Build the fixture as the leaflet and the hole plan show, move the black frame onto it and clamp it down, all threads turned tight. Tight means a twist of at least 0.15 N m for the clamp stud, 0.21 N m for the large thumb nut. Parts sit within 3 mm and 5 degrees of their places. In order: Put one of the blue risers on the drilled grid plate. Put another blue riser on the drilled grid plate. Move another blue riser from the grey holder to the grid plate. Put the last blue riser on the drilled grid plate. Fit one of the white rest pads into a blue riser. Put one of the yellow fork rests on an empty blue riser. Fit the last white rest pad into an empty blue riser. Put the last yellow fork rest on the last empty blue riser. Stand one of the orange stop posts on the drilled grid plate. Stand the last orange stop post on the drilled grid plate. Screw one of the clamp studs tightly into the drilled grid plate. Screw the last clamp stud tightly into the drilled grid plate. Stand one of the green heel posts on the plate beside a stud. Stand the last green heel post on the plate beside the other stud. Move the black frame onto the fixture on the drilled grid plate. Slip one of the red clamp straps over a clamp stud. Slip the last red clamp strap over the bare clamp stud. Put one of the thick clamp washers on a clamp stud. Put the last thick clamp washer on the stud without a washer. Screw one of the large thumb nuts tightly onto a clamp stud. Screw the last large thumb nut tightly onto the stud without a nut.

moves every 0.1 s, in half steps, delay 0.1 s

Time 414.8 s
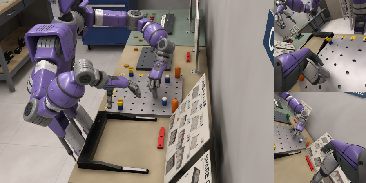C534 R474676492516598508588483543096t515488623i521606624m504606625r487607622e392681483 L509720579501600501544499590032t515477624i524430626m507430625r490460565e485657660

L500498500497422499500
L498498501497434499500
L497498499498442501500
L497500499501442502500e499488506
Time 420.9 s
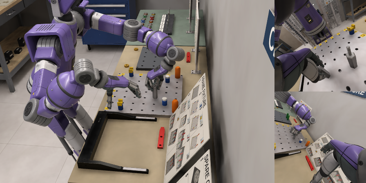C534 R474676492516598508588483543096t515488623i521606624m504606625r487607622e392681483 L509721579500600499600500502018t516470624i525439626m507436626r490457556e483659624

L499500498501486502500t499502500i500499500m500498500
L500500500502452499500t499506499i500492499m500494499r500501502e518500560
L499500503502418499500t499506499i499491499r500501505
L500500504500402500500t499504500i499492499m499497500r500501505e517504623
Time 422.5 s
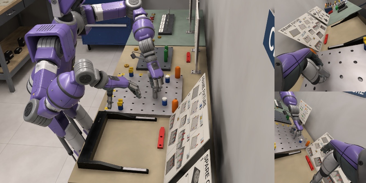C534 R474676492515598508588483543096t515488623i521606624m504606625r487607622e392681483 L508721579500600501452499588031t515476624i523430626m506431625r490460566e485642668

L502500499500420500500
L501500497500408500500e508532460
L501500497499400498500
L502498499501398497500e510524424
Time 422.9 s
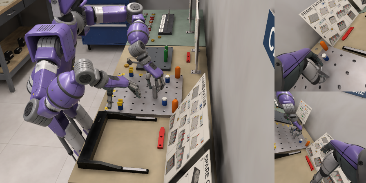C534 R474676492516598508588483543096t515488623i521606624m504606625r487607622e392681483 L508721579499600500410500543031t515476624i523430626m506431625r490460566e485650664

L500500500502400499500
L500500500503398501500e500528408
L500502500503398501500
L499502498503398501500e491522412
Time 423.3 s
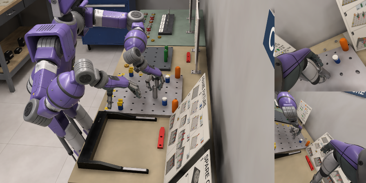C534 R474676492515599508588483543096t515488623i521606624m504606625r487607622e392681483 L509720579500600499405500470031t515476624i523430626m506431625r490460566e487656648

L497504499501398502500e490494410
L498500501503402501500e488474418
L498496501503430501500e491478442
L497500499
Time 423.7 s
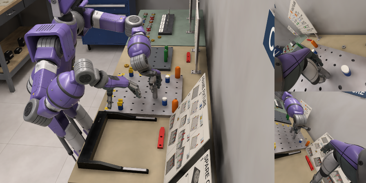C534 R474676492516599508588483543096t515488623i521606624m504606625r487607622e392681483 L509721579500600500449500414031t515476624i523430626m506431625r490460566e485656630

L500500500500496500500
hold
Lt500499500i500503500m500502500
Lt500496500i500506500m500505500
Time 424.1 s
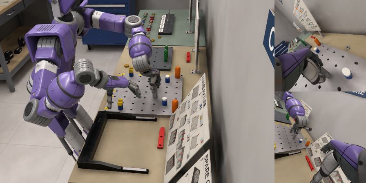C534 R474676492516598508588483543096t515488623i521606624m504606625r487607622e392681483 L508721579500600500454500411031t515476624i523431626m506431625r490460566e484655627

Li500506500m500505500
Lt500496500i500506500m500505500
Lt500496500i500506500m500505500
L500500500500506500500i500507500m500505500
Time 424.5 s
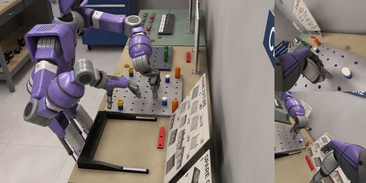C534 R474676492516598508588483543096t515488623i521606624m504606625r487607622e392681483 L508721579500600500454500411021t516472624i524437626m506436626r490460566e484655627

L500500500500514500500t499500500i500503499m500501499
L500500500500546500500t500490497i499507497m500505497r500500499
L500500500500584500500t501478492i498512495m499510495r500500497e514468553
L500500500500604500500t503468486i497517493m499515493
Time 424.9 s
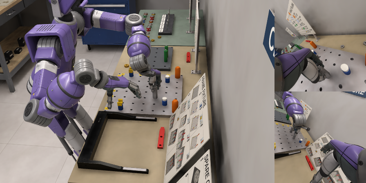C534 R474676492515598508588483543096t515488623i521606624m504606625r487607622e392681483 L509721579500600500433500425018t516471624i524439626m506438625r490460566e485654630

L498498501500610500500t503469488r500500497e512460582
L499498503500610500500t503470488r500500497
L499498503499610503500m500515493e501468593
L499498503499610503500r500500497
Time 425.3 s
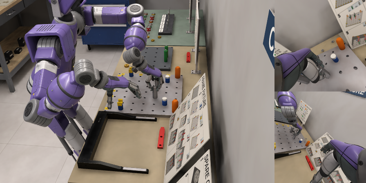C534 R474676492516598508588483543096t515488623i521606624m504606625r487607622e392681483 L508721579500600500400500498015t516469624i524440625m506439625r490460562e487646646

L501498502498612501500r500500497e491470581
L499500503498606501500
L499500503498600501500r500499497e490454530
L499500503498584501500
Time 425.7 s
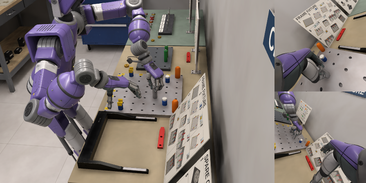C534 R474676492516598508588483543096t515488623i521606624m504606625r487607622e392681483 L508721579500600501430499571015t516469624i524440625m506438625r490460558e486640662

L499498503498556501500
L499498503500538500500t502471488r500499499e497454469
L503498501500534500500e499478479
L503498501500532500500
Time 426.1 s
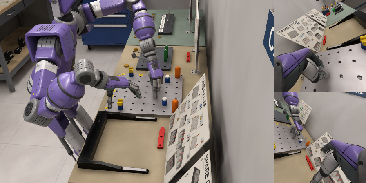C534 R474676492515599508588483543096t515488623i521606624m504606625r487607622e392681483 L508721579500600500466500594014t516468624i524440625m506438625r490458556e485628660

L502498499500534500500
L502498499500540500500e503584540
L502498499500556500500e500604531
L503498501500570500500e497610507
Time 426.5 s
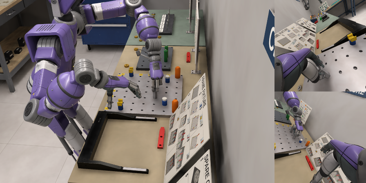C534 R474676492515599508588483543096t515488623i521606624m504606625r487607622e392681483 L508721579500600500494500600015t516469624i524440625m506438625r490458556e485639665

L503498501500580500500e499586472
L503498501500594500500
L502498499500604500500
L502498499500610500500
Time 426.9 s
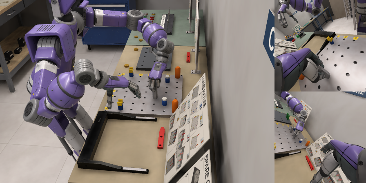C534 R474676492516598508588483543096t515488623i521606624m504606625r487607622e392681482 L508721579500600500556500583015t516469624i524440625m506438625r490458556e485658659

L502498499502612499500e496496364
L501498497501610497500
L501498497501594497500
L499496498503552498500
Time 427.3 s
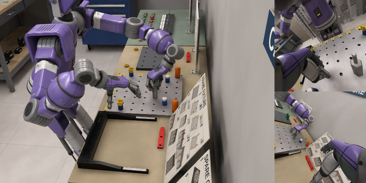C534 R474676492515599507588483543096t515488623i521606624m504606625r487607622e392681482 L509721579499600498599501516015t516469624i524441625m506439625r490458556e485659633

hold
hold
hold
L501498497t501481494i498510497m499509496r500499500
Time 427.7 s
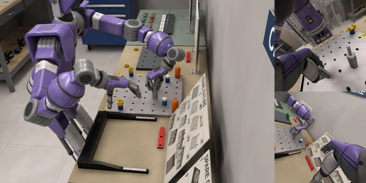C534 R474676492515599508588483543096t515488623i521606624m504606625r487607622e392681483 L508721579499600499600501503014t516469624i524441625m506439625r490458556e483659625

Lt500497499i500502499m500502499r500499500
Lt500501500i500499500m500499500r500501500
L501500497t500501500i500498500m500498500r500501500
L502500499502496499500t500501500i499498500m500498500
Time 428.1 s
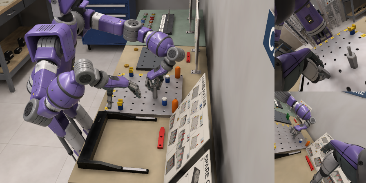C534 R474676492516598508588483543096t515488623i521606624m504606625r487607622e392681483 L508721579500600500600500503018t516471624i525439625m506437625r490458556e483659624

L502500499500486500500t500502500i500498500m500498500
L502500499500454500500t499506500i500492500m500494500r500501503e514498557
L501502502500420500500i499491500r500501505
L500500504500402500500t499503500i499492499r500501507
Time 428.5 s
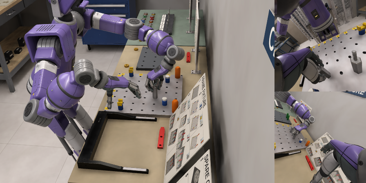C534 R474676492516598508588483543096t515488623i521606624m504606625r487607622e392681483 L509721578500600500596500526027t516475624i525434626m506433625r490459558e484659629

L499500503500398500500i499498500r500501506e507498627
L500498500499398498500i500501500r500500505
L500498500497398499500r500500503
L500498500497406499500t500499500e490474583
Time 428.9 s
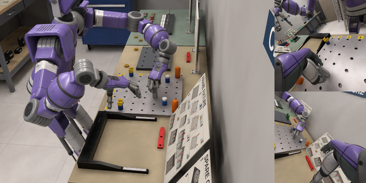C534 R474676492516598508588483543096t515488623i521606624m504606625r487607622e392681483 L509721579501600501552498586032t515477624i524430625m506431625r490460565e486658655

L500500500498412501500e493448558
L500500500498420501500
L498500501497434499500
L498500501497440499500
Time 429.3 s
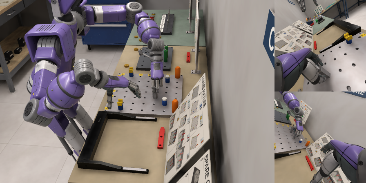C534 R474676492516598508588483543096t515488623i521606624m504606625r487607622e392681483 L509721579500600501491499600031t515476624i524430625m506431625r490460566e485649667

L496500500500442500500e498490508
L497500499501436502500e496536512
L502500499500424500500
L504498500499414498500
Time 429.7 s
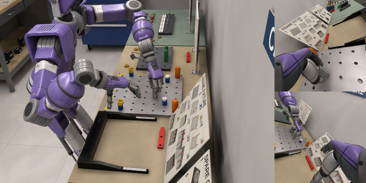C534 R474676492515598508588483543096t515488623i521606624m504606625r487607622e392681483 L508721579499600501448499585031t515476624i524430625m506430625r490460566e484647670

L501498497499406498500
L501500497499402498500e509532443
L501500497502398499500
L502500499502400499500
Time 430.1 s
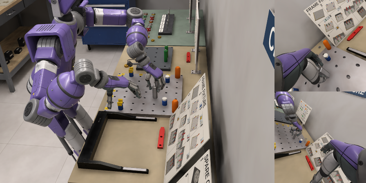C534 R474676492515599508588483543096t515488623i521606624m504606625r487607622e392681483 L508721579499600499405500531031t515476624i524430625m506431625r490460566e485656663

L500500500502398499500e501526410
L498502501503398501500
L497500499503398501500e494508405
L497502499504398502500e496476406
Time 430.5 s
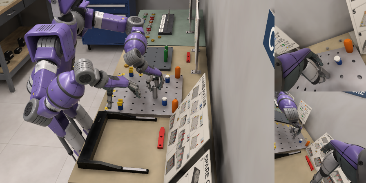C534 R474676492515599507588483543096t515488623i521606624m504606625r487607622e392681483 L508721579500600499410499456031t515476624i524430625m506430625r490460566e485662646

L500500500503400501500e494454410
L500500500503422501500e491462433
L500496500502462499500
hold
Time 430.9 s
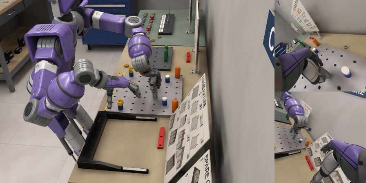C534 R474676492515599508588483543096t515488623i521606624m504606625r487607622e392681483 L509721578500600500453500412031t515476624i524430625m506430625r490460566e484656628

hold
hold
Lt500495500i500505500m500505500
hold
Li500505500m500505500
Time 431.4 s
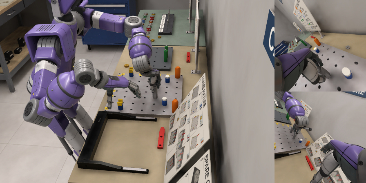C534 R474676492515598508588483543096t515488623i521606624m504606625r487607622e392681483 L508721579500600500454500411029t515475624i524431625m506431625r490460566e484656627

L500500500500502500500t499496500i500505500m500505500
L500500500500506500500t499501500i500505500m500505500
L500500500500518500500i500505500m500505500
L500500500500554500500t500494499i499503499m500503499
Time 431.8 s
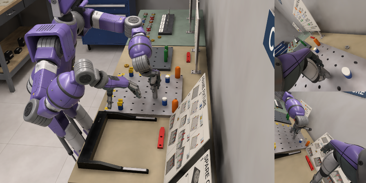C534 R474676492516598508588483543096t515488623i521606624m504606625r487607622e392681483 L508721579500600500452500412020t515472625i524437626m506437626r490460566e484655627

L500500500500590500500t502480494i498507497m500507496r500500498e516466556
L500500500500606500500t503470489i498512495m499511494r500500497
L500500500501608502500t503467486i498515494m499514493e511462580
L501500502501608502500r500500497
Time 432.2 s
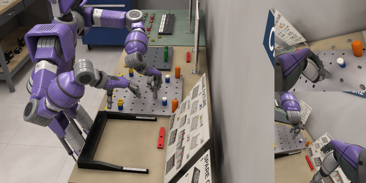C534 R474676492516598508588483543096t515488623i521606624m504606625r487607622e392681483 L508721579501600500411501454017t516470624i523439625m506439625r490460564e487650638

L501500502498610501500t503469487m500515493r500500497e500468592
L501498502498610501500
L501500502498610501500r500500497e490472579
L501500502498602501500
